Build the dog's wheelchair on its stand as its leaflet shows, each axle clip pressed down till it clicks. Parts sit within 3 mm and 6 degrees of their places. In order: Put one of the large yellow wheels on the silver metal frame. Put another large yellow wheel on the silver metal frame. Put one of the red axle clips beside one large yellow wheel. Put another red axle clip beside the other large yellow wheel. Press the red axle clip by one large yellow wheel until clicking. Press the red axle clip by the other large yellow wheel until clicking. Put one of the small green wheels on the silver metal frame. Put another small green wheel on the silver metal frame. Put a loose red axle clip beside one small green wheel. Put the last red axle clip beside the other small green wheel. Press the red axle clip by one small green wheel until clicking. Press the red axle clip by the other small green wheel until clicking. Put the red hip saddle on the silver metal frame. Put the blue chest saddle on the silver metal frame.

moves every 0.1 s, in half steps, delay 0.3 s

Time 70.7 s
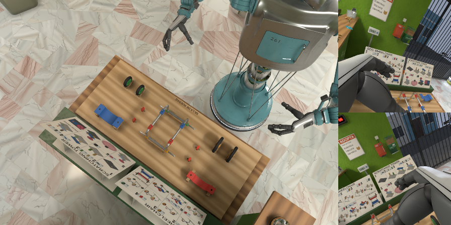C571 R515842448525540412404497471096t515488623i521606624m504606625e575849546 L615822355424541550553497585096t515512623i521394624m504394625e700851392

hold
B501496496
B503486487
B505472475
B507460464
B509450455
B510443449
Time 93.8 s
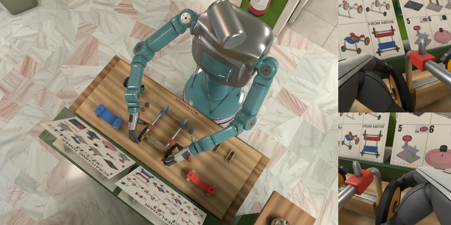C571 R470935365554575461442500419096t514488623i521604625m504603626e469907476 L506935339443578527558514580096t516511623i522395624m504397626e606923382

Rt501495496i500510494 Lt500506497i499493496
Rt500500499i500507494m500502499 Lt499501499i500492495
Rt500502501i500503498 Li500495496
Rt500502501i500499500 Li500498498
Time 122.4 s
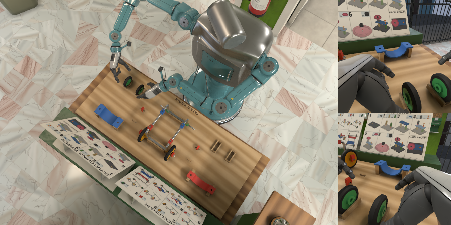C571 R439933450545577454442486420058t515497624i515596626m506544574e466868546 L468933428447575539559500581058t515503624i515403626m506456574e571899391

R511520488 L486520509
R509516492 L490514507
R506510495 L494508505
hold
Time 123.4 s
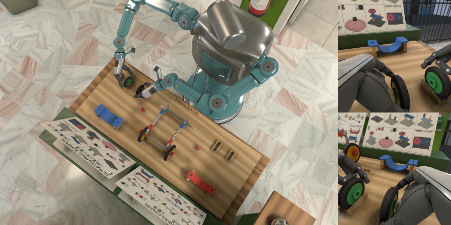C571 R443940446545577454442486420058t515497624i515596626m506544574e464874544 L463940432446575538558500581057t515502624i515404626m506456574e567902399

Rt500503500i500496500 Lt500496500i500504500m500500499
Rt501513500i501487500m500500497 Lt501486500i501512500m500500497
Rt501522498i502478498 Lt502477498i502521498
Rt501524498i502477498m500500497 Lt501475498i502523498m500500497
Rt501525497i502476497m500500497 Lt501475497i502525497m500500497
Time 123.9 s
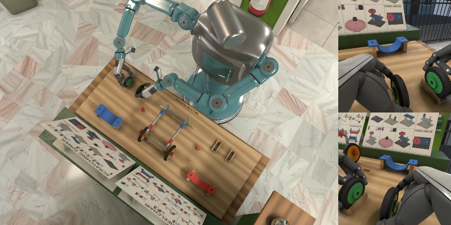C571 R443940446545577454442486420045t515506624i515587625m506544574e464874544 L463940432446575538558500581044t515493624i515413626m506456574e567902399

Rm500500497 Lt501475497m500500497
Rt502525497i502475497m500500497 Lm500500497
Rm500500497 Lm500500497
hold
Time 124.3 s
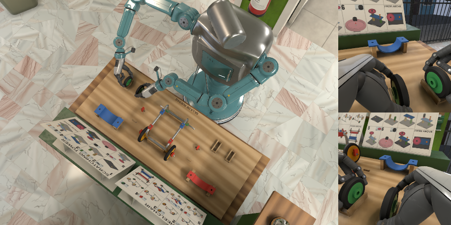C571 R443940446545577454442486420043t515507624i515586626m506544569e464874544 L463940432446575538558500581042t515492624i516414626m506456568e567902399

Rm500500497 L500496500m500500497
R500496500 L500490500
R500492500m500500497 L500474500m500500497
R500488500 L501458498e495474486
R500486500 L508442493
R500482500m500501499 L513430485m500499499e504460468
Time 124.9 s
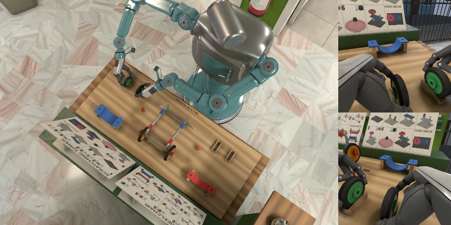C571 R443940446545577454442486420043t515507624i515586626m506544565e464874544 L463939432446575538558500581042t515492624i516414626m506456565e567902398

R501476498 L525422473e510442453
R504474498 L536418462e521424438
R505472496 L543418452e530422435
R508474493 L548416448e540444442
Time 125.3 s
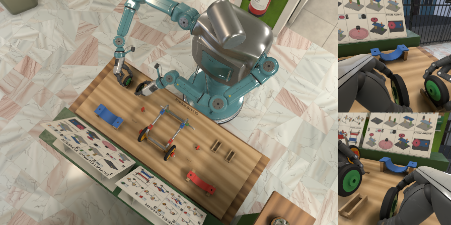C571 R443936446545577454442486420043t515507624i515586626m506544563e465872545 L465925430446575538558500581042t515492624i516414626m506456563e568892391

R514476488 L550418445e546464447
R519480484 L552426439e552470449
R524482481 L554438430e561470448
R528486479 L557448423e568474448
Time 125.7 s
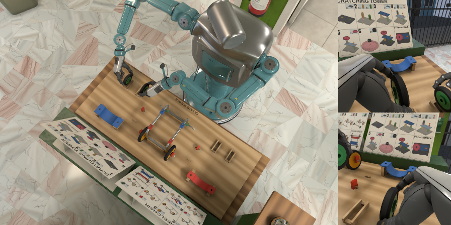C571 R444931445545577454442486420043t515507624i515586626m506545563e465870545 L473910421446575538558501581042t515492624i516414626m506455563e573882382

R535492473 L562458419e576480451
R538494469 L565466419e580486455
R542496466 L570470422e587490460
R542498466 L577480425e593496464
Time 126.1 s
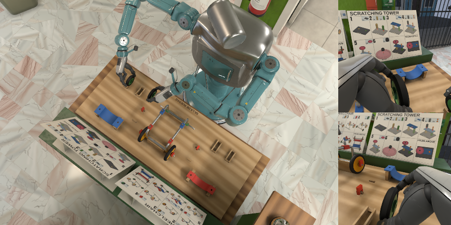C571 R449928441545577454442486420043t515507624i516586626m506545563e465868545 L484896407446575538558501582042t515492624i516414626m506455563e586876371

R542496466 L584488430e601500470
R542498466t503525497 L592496436e607504477
R542498466 L594502440e611506485
R541502468e494536481 L594506443e612508493
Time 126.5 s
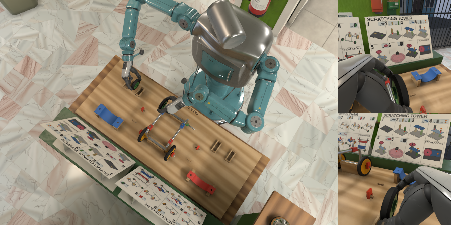C571 R458927435545577454442486420043t515507624i516586626m506545563e464872544 L499890390446575538558501581042t515492624i516414626m506455563e604874362

R538504469e493534480 L592516446e610510502
R537506470 L590530452501502498500e609514511
R533512472 L589542457e607516520
R533514475 L587552463e604516527
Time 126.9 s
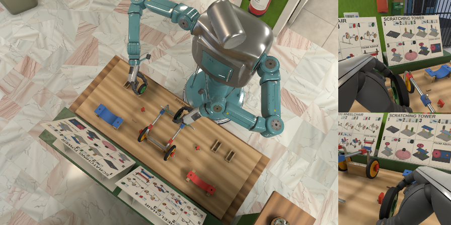C571 R468927427545577454442486420043t516507624i515586626m506545563e463882539 L521891376446575538558501581042t515492624i516414626m506455563e633875359

R532518477 L580564469e593516532
R529522477 L565570476e576514531
R528526479 L545576486
R526526482 L526582499
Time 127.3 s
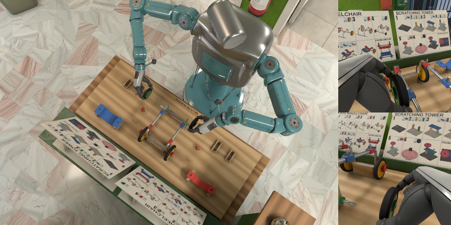C571 R474929422545577454442486420043t516507624i515586626m506545563e462889536 L538898368447576538559500581042t515492624i516414626m506455563e650878362

R523522482 L510588507
R519520484 L499590512
R517518487 L493586512
R512514491 L493578512
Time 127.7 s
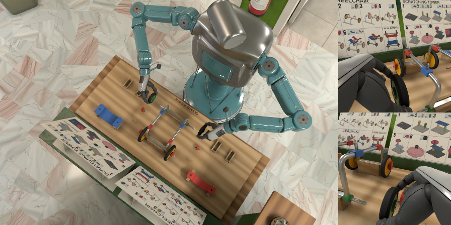C571 R480934417545577454442486420043t516507624i515586626m506545563e463898531 L548914365447576539559500581042t515492624i516414626m506455563e661882368

R509510494 L496562509
R506506495 L498542506
L498522503
L499510502
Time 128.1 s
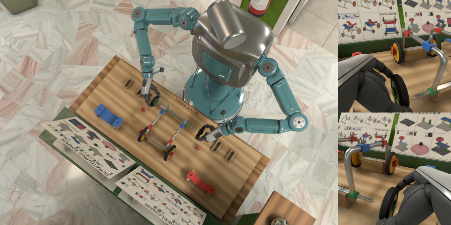C571 R484937415545577454442486420043t516507624i515586626m506545563e465903529 L547932367447576539559500581042t515492624i516414626m506455563e660890369

R500500500
hold
hold
R501500498 L499498502
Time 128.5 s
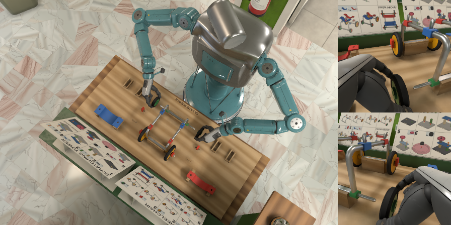C571 R484938414545577454442486420043t516507624i515586626m506545563e465905528 L547938368447576539559500581042t515492624i516414626m506455563e659893370

R505502496502500501500 L495500504
R509502494 L491500506t503475497e489500494
R512502491500500503500 L488502509498498499500
R513502490 L487500510
R516500489 L486500512
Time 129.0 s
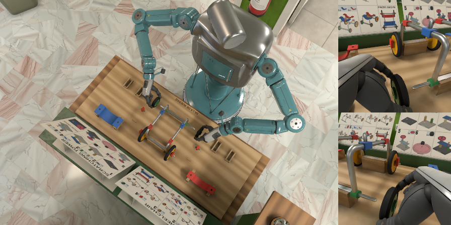C571 R485939413544577455442486420043t516507624i515586626m506545563e465905527 L546938369447575539559500581042t515492624i516414626m506455563e659893370

R514500491 L486500509
R513500490 L486500509
R516500489502500501500 L484500511
R520500487 L482502514
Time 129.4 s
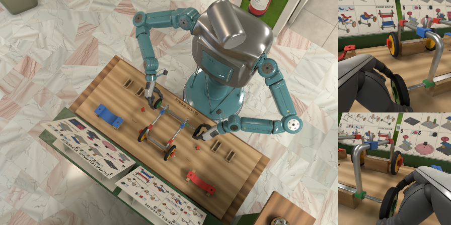C571 R488939411543578455442486420043t516507624i515586626m506545563e466909525 L543938371447576538558500581042t516492625i516414626m506455563e656895369

R523500482t501525497 L477500518
R526502482 L473500520
R526502482 L473500520
R523500482 L475500517
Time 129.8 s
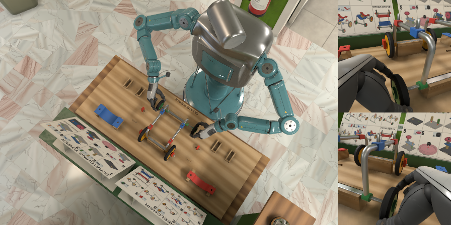C571 R491939409543578455442486420043t516507624i515586626m506545563e467912522 L540939374447576538558500581042t516492625i516414626m506455563e653897368

R517500487 L483500513
R510500493 L490500507
Lt500475497
hold
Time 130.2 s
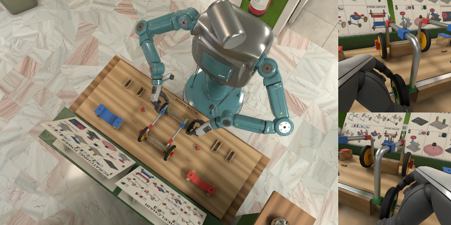C571 R496939405543579455442486420043t516507624i515586626m506545563e469917516 L535939377447576538558500581042t516492625i516414626m506455563e647900367

hold
Rt500512500i500487500 Lt501487499i501512499
Rt499500500i500499500 Lt501500500i500501500
Rt500499500i500501500 Lt501501500i500499500
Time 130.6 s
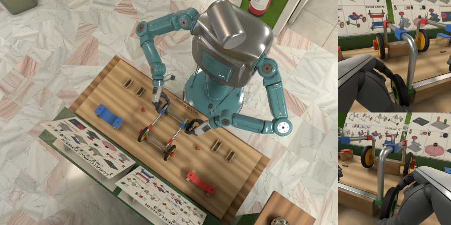C571 R497939404543578455442486420043t516507624i515586626m506545563e470918515 L534939378447576538558500581042t515492625i516414626m506455563e646901367

Rt500499500i500501500 Lt501502500i500499500
Rt500499500i500502500 Lt500502500i500498500
Rt500498500i500502500 Lt500502500i500498500
Rt500492500i500508500m500499504 Lt500508500i500492500m500501504
Rm500499506 Li500493500m500501506
Rt500495500m500500507 Lm500500506
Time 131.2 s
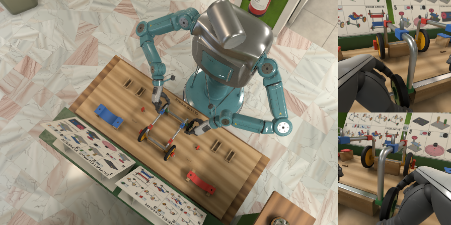C571 R497939404543578455442486420047t515505624i515588626m506545563e470918515 L534939378447576538558500581047t516495624i516411625m506455563e646901367

Rm500500506 Lm500500506
R499498502t500498500i500502500m500500505 L501498498t500503500i500498500m500500506
R496492505m500499504 L505492496
R490480510 L513480492
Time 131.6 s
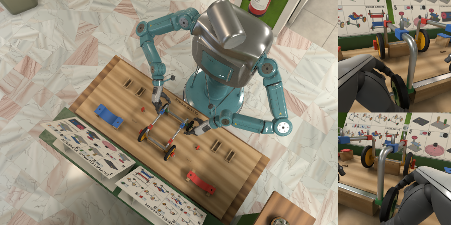C571 R497939404543579455442486420058t515497624i515596626m506544568e470918515 L534939378447576538558500581057t516502624i515404625m506456568e646901367

R483468517m500500501 L521470485
R479460522 L526462482e526462495
R478460523 L527460480
R480464520 L525464483
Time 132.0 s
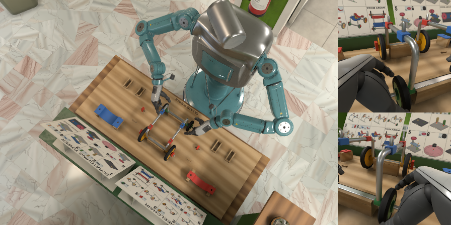C571 R496937405543579455442486420060t515495624i515598626m506543574e469916516 L535937377447576538558500582061t516505624i515402625m506456574e647900367

R487474515 L517476487
R492486507 L509486492
R498496503
hold
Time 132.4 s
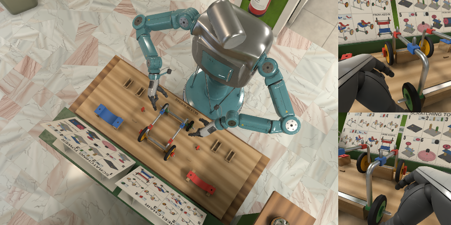C571 R492929410543579455442486420061t515495624i515598626m506543574e465909521 L540929373447576538558500581061t516505624i515402625m506456574e653893366

R500500500
hold
Rt500503500i500498500 Lt500497500i500503500
R496500499t500508500i500492500 L502500497t500492500i500509500
R491498498503500500500t500512500i500489500 L503498492500500497500t500488500i500512500
R484496498506500499500t500511500i500490500 L503496485498500496500t499489500i499511500
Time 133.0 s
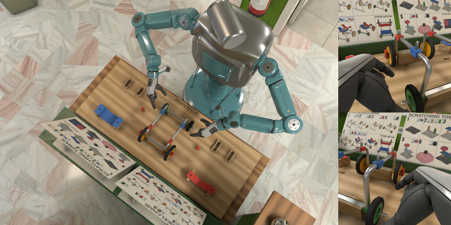C571 R491927411543579455442486420061t515495624i515598626m506543574e465907522 L542927372447576538558500581061t516505624i515402625m506456574e654891367

R477494498508500499500t500511500i500490500 L504494478496500495500t500489500i500512500
R470494497508500499500t500511500i500490500 L507492473495500494500t500489500i500512500
R466492495508500499500t500510500i500490500 L508492469495500494500t500490500i500511500
R464492495511500498500t500509500i500495500 L508492469495500494500t500491500i500505500
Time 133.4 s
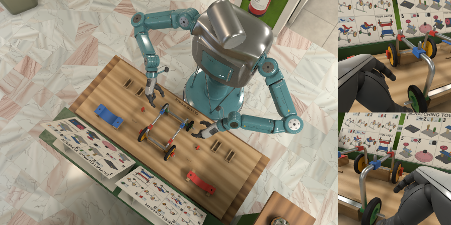C571 R489927411543579457442488419042t515508625i515586626m506543574e464906521 L542927370449577537558500581042t515493625i515415626m506456574e655890366

R464494495511500498500t500502500i500494500 L508494469496500492500t500501500i500503500
R464496495510500500500t500502500 L508496466496500492500t500493499i501511498m500500499
R464500495507502500500i500496499 L509500464496502495500t500498500i500501500m500500501
R461508496506502499500t500510498i501490498m500500498 L510506463497502498500t500493499i500505499m499500500
